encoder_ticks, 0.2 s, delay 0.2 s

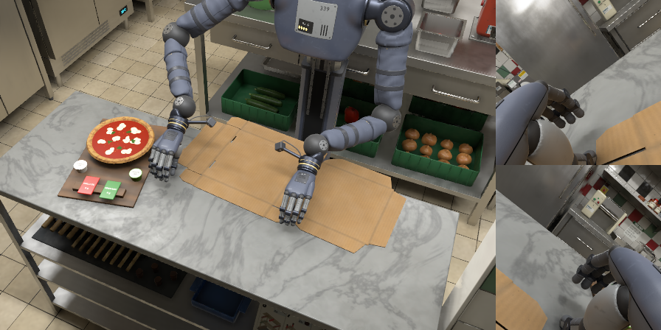R joints 26 51 -50 97 -10 -31 72, 617 -275 29, 50 5 -87, 86 8 50, 44, tips 15 18 125, 21 76 126, 4 76 126, -12 77 122, -27 79 110. L joints 15 13 -31 95 -24 -47 46, 624 115 30, 50 1 -86, -86 0 -50, 45, tips 15 -17 124, 21 -77 126, 4 -77 125, -12 -78 122, -27 -80 110. Torso joints 769. Base. Camera 1467 341 1149, -64 -26 -72, -39 92 1
2342,2628,1476,3146,1931,1700,2873,44,15,18,125,21,76,126,4,76,126,-12,77,122,-27,79,110,2224,2191,1692,3129,1774,1512,2572,45,15,-17,124,21,-77,126,4,-77,125,-12,-78,122,-27,-80,110,769,0,0,2048

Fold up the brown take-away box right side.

2362,2658,1470,3181,1976,1680,2852,48,14,15,125,21,76,126,4,76,126,-12,77,122,-27,79,110,2236,2189,1687,3164,1792,1465,2556,53,17,-11,125,21,-78,126,4,-77,125,-12,-78,122,-27,-80,110,769,0,0,2048
